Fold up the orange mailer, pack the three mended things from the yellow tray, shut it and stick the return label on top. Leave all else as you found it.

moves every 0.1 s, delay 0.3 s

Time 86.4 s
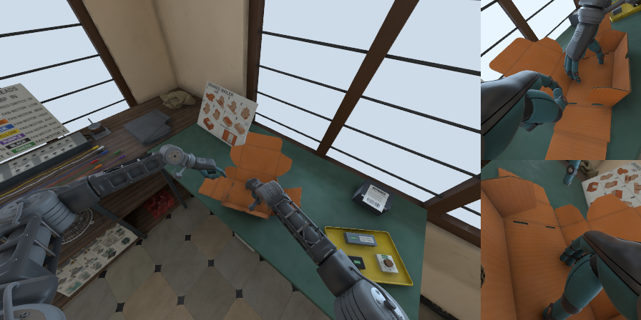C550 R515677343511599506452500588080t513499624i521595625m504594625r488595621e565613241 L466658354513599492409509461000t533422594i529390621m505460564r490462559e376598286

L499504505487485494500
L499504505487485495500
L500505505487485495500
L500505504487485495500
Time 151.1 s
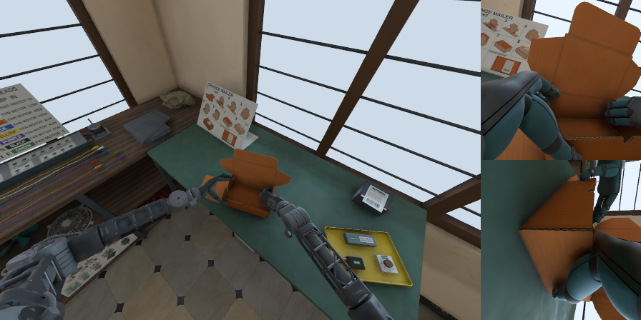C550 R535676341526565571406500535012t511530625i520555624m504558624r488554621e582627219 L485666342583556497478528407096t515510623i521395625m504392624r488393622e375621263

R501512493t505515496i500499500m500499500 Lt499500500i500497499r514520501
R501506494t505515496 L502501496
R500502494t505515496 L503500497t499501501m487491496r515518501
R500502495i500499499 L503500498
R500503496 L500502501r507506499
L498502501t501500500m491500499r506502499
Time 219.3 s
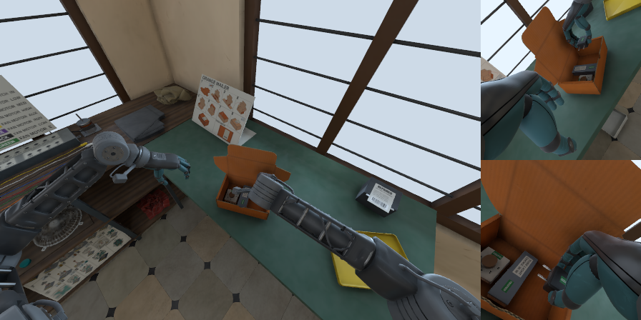C550 R518643328500600500525500597034t515521624i520570625m504570625r487569622e581593243 L439625331500600500410500457060t514490624i521416625m504416625r487416621e359600258

R500537500e495514497
R500537500e494513498
R500529500
R500520500
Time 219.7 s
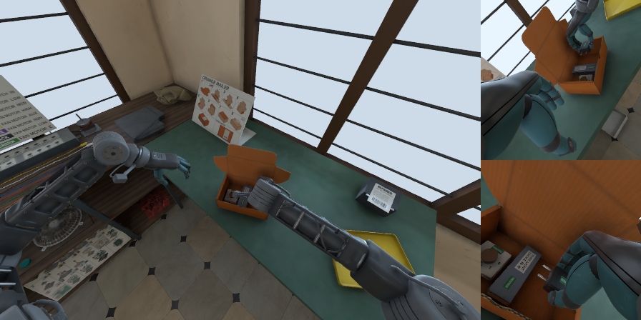C550 R519653328500600500526500597034t515521624i520570625m504570625r487569622e580599242 L439625331500600500410500457060t514490624i521416625m504416625r487416621e359600258

R500509500
hold
Ri501486497m501494499
hold
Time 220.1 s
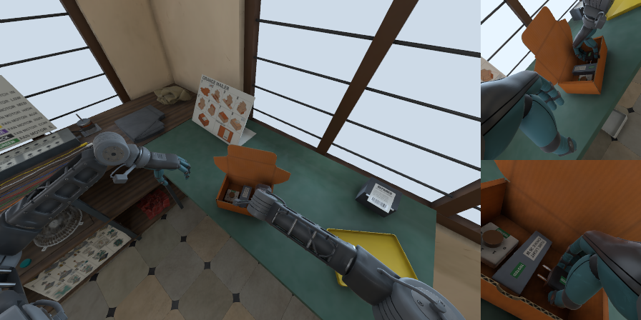C550 R518664328500600500526500597034t515521624i520570625m504570625r487569622e578602241 L439625331500600500410500457060t514490624i521416625m504416625r487416621e359601258

hold
Rt499512498i499493499m500497500r500498499
Rt500501500i499500500m499500500r500499500
Rt500498500i499502500m499502500r500502500
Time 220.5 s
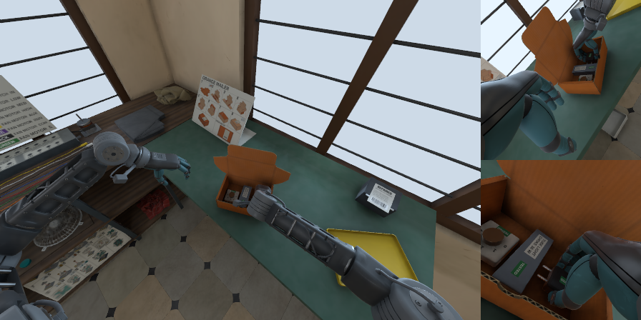C550 R519664328500600500526499597035t515521624i522570625m504570625r487569622e578602241 L439625331500600500410500457060t514490624i521416625m504416625r487416621e359601258

Rt500496500i500504500m500504500r500504500
Rt500494500i500509500m500509500r500511500
Rm500507500r500509500
Rt500498500i500505500
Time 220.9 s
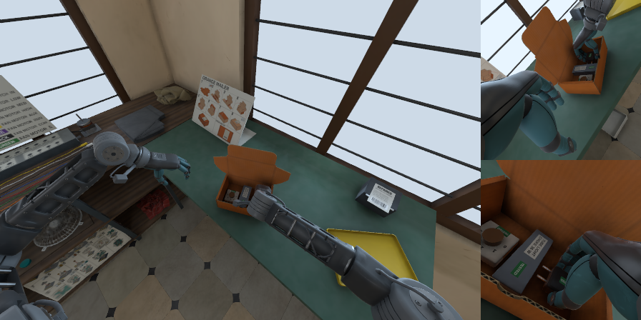C550 R519664328500600500526500597039t515518625i521572626m503572625r487571622e578602241 L439625331500600500410500457060t514490624i521416625m504416625r487416621e359601258

Ri500501500r500501500
R500492500
R500479500
R499463500t500501500i500499500
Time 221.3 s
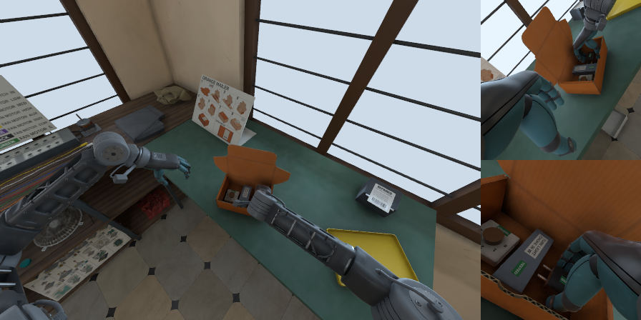C550 R519664328500600500526500597051t515513625i521580626m504579625r487580622e578602241 L439625331500600500410500457060t514490624i521416625m504416625r487416621e359601258

R498450499e506479505
R492443498501500500500t501504500i500498500m500499500r500497500e504474507
R485443495503500499500t501510499i500494499m500497499e500473509
R479444493504500499500t501504499i500497499m500498499r500496500
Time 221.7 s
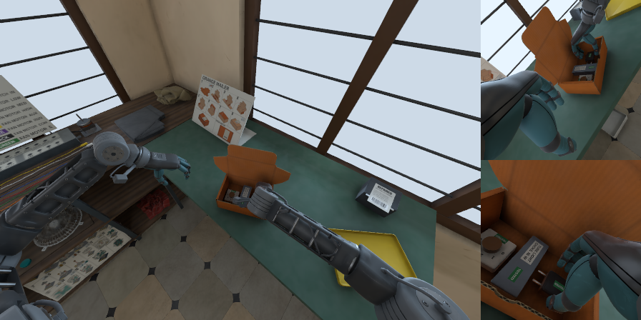C550 R518654328500600500526500597050t515514625i521579626m504579625r487580622e580597242 L439625331500600500410500457060t514490624i521416625m504416625r487416621e359601258

R478445492504500498500t501514497i500491498m501494499
R480444497505500498500t499500500i500498500m500496500r500496500
R483444503505500499500t499499501m500496501
R489445513505500499500t500504500i500498500m500499500r500496500e487473510
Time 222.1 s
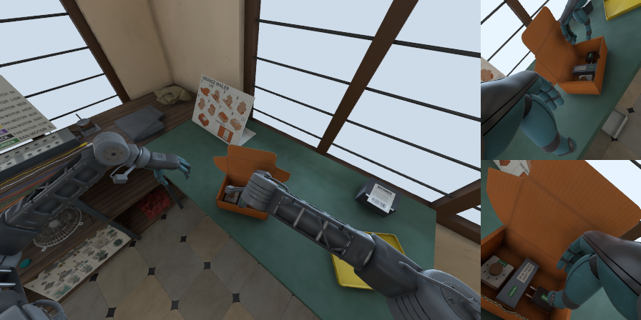C550 R512631326501600505526495596040t516521624i521575625m504577625r487576622e579587246 L439625331500600500410500457060t514490624i521416625m504416625r487416621e359600258

R494448523504500499500t500500501i500498501m500497501e483470511
R499452533504500498500t500502500i500497500m500496500r500496500e482473509
R503459540504500499500t500502500i500499500m500499500e481470508 Le499498499
R506473541t501512498i500494499m500497499e482466506
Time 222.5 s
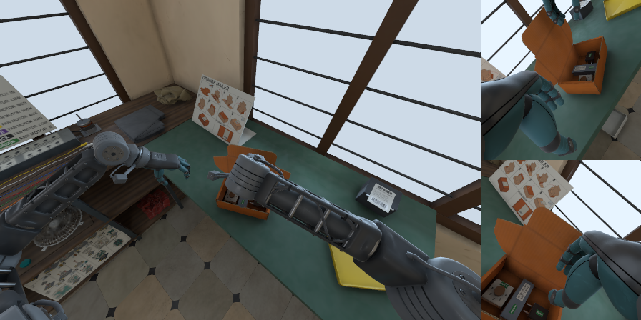C550 R506608329503599512526488596031t515525624i521571625m504572625r487572622e574577250 L439625331500600500410500457060t514490624i521416625m504416625r487416621e359601258

R508490538502500500500t500502500i500499500m500499500e484469504
R508500528t500507498i500495499m500496499e489480502
R505503514t499493501i500502500m500500501
Ri500502501
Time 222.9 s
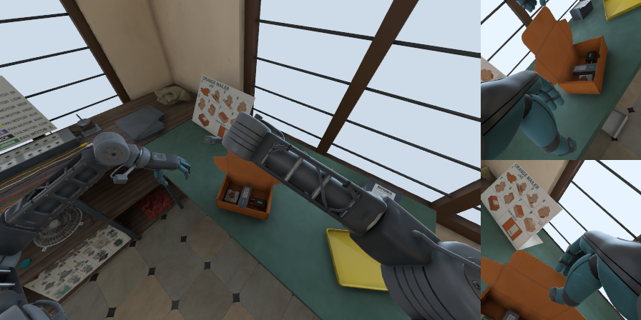C550 R508594345505599515526484595021t516531623i521567625m504569625r487569622e566564253 L439625331500600500410500457060t514490624i521416625m504416625r487416621e359600258

hold
R500500500
R500502500i500499500m500499499r500497500
R500511500t501505499i500497499m500498499
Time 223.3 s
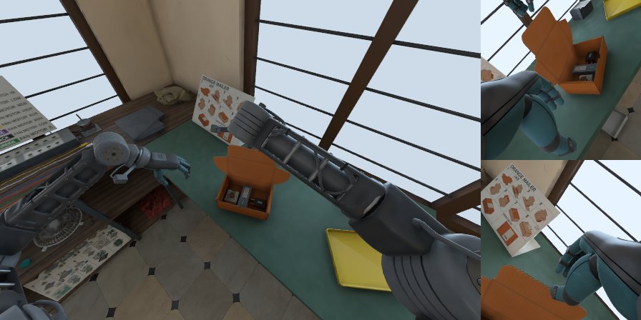C550 R509595350504599516526483595026t515527624i521568625m504568626r487569622e565563253 L439625331500600500410500457060t514490624i521416625m504416625r487416621e359600258

R500523500t500504500i500495500m500495500r500495500
R500529500i500495500
R500528500t500502501m500496500
R501518500t500501500i500499500m500499500
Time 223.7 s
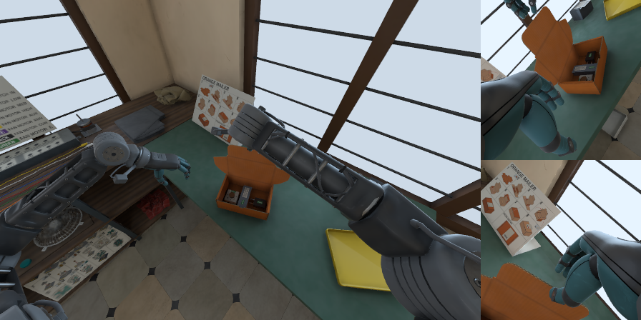C550 R509599350504599516526483595022t515529624i521566625m504566625r487566622e565565253 L439625331500600500410500457060t514490624i521416625m504416625r487416621e359600258

Rt501506499i500496499m500498499
Rt500502500i500499500m500499500
Rt500505499i500497499m500498499r500494500
Rt499502501i500497501m500496501
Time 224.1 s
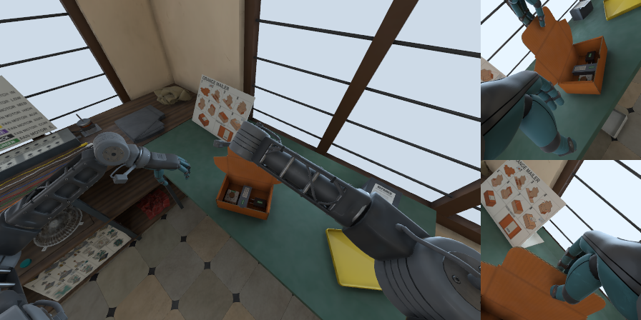C550 R509607350504599517526483595016t515531624i521562625m504563625r487563622e566569253 L439625331500600500410500457060t514490624i521416625m504416625r487416621e359600258

Rt500503500m500496500r500494500
Ri500496500m500496500r500494500
Rt500504500i500494500m500495500r500494500
Ri500494500m500495500r500495500
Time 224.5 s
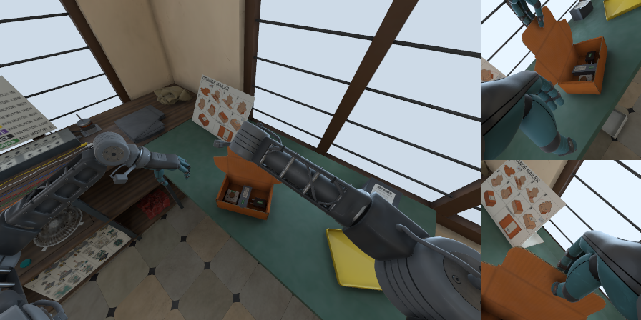C550 R509607350504599517526483595009t515535624i521559626m504559625r487558622e566569253 L439625331500600500410500457060t514490624i521416625m504416625r487416621e359600258

Rt500503500i500494500m500495500
Ri500498499m500500499
Rt501507498i500496498m500499499r501497499
Rt501513495i499493496m500498498r501496498
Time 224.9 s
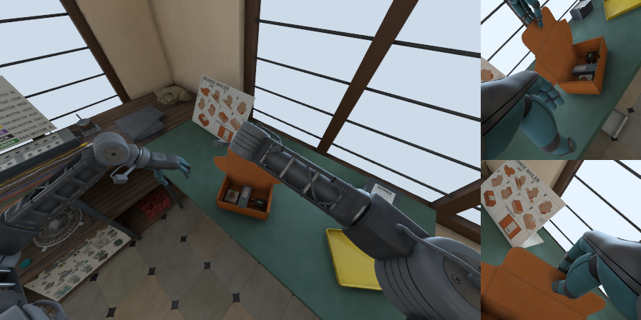C550 R509607350504599517526483595001t515537625i521553626m504553625r487553623e566569253 L439625331500600500410500457060t514490624i521416625m504416625r487416621e359600258

R500501499501500499500t501516494i500494497
R499501496508500498500i500495497r500498499e509499497
R498502492515500496500t502515495i500496497e513498496
R497503489519500495500
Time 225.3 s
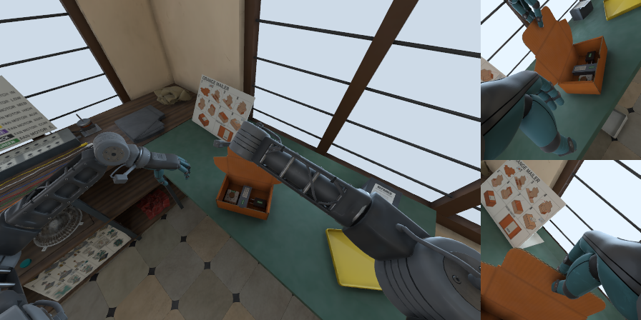C550 R509607350505598517526483595000t515537624i521550625m504552624r488551622e566569253 L439625331500600500410500457060t514490624i521416625m504416625r487416621e359600258

R497504489519501494500i499495497
R497504489519501495500
R497506490519501495500t501512496i499492497m501497499
R498507489519500495500
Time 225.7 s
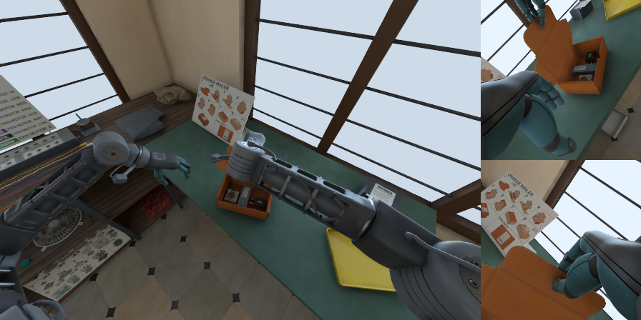C550 R508606347511591539524459588000t515539624i521552625m504553624r487553622e571568251 L439624331500600500410500457060t514490624i521416625m504416625r487416621e359600258

R497509489519500495500e502507500
R497512489519501495500m500496498r501494498e498508501 Le500498500
R498514490519501495500
R498517490519501495500
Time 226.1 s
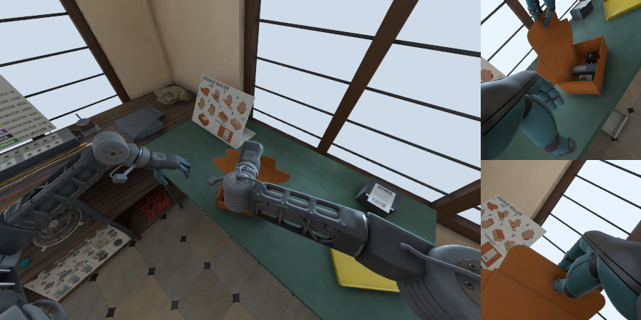C550 R507607344516577562520436574000t515539624i521553626m505554625r487554623e574571250 L439625331500600500410500457060t514490624i521416625m504416625r487416621e359600258

R498520491519501494500
R498523492518501494500t502509497m500494497r502492496
R499525494518501495500e490534500
R500527497519501495500e488543498
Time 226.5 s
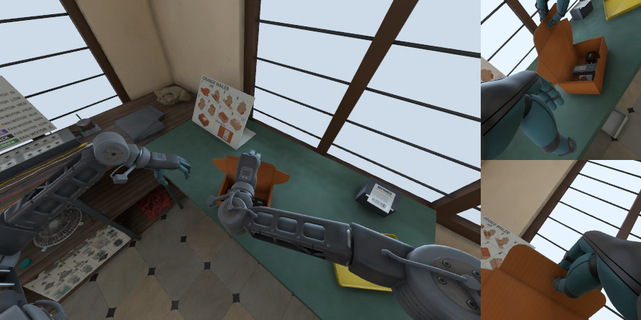C550 R506610340521556580515417554000t515541623i521554626m504555625r487555623e571576251 L439625331500600500410500457060t514490624i521416625m504416625r487416621e359600258

R500526498517501496500t501507497i500493497m500496498r500496498e489540496
R500515499508501498500t500503499i500498499m500499500r500499500e495525496
R501502500497501501500t500501499i500502500m500502500r500502501e503512496
R501495501491500502500t500499499i500504500m500504500r500504500
